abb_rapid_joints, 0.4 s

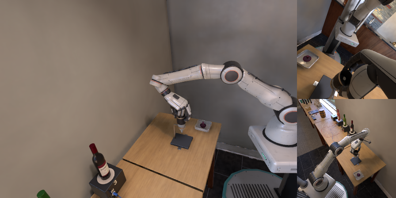R joints 13 47 56 -53 150 132, 607 -119 228, 0 0 -100, -89 45 0, 50, tips 22 28 177, 34 100 178, 9 98 178, -14 61 79, -31 59 72. Torso joints 555. Base. Camera 616 760 880, 18 -86 -48, -98 -12 -16
MoveAbsJ [13.4,46.7,55.7,-53.2,150.2,132.1], vmax, fine, tool0;
g_MoveTo 49.6;
Set_thumb [22.3,28.1,176.6];
Set_index [33.6,99.8,178.1];
Set_middle [9.1,98.2,178.1];
Set_ring [-14.4,60.7,79.4];
Set_little [-31.1,59.4,71.8];
Set_torso [555.4];
Set_base [0.0,0.0,0.0];

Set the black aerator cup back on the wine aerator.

MoveAbsJ [13.6,46.6,55.8,-52.7,149.4,132.5], vmax, fine, tool0;
g_MoveTo 54.7;
Set_thumb [22.8,25.1,176.7];
Set_index [34.0,102.7,178.4];
Set_middle [9.0,101.0,178.3];
Set_ring [-14.8,61.1,78.9];
Set_little [-30.2,59.0,72.6];
